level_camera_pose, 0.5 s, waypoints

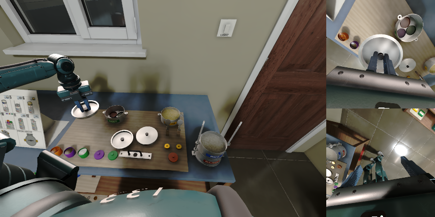R 448 235 0, -1 100 0, 62 1 -78, 110. L -356 405 437, 0 100 0, 89 0 46, 17. Base. Head 23 43. Camera 614, 0 68 73, 100 0 0
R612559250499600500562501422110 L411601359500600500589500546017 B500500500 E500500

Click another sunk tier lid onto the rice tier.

L423578357500600500590500543000 E499500
